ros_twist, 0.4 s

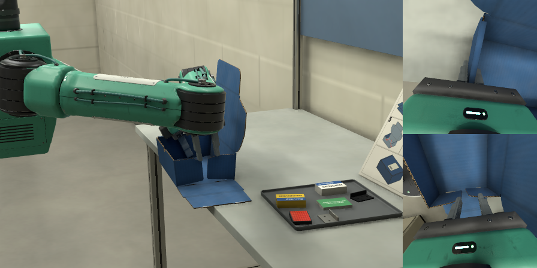R 541 -96 86, 14 2 -99, 99 2 15, 40. L 552 143 22, 41 -1 -91, -2 -100 0, 10. Base. Camera 34 -1687 602, 28 92 -27, 95 -30 -3

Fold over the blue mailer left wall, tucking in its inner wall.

right_twist: {linear: {x: -0.001, y: -0.001, z: 0.001}, angular: {x: 0.00, y: 0.00, z: 0.00}}
right_gripper: {position: 0.041}
left_twist: {linear: {x: 0.001, y: -0.001, z: -0.014}, angular: {x: 0.00, y: 0.01, z: 0.00}}
left_gripper: {position: 0.008}
cmd_vel: {linear: {x: 0.000, y: 0.000}, angular: {z: 0.000}}
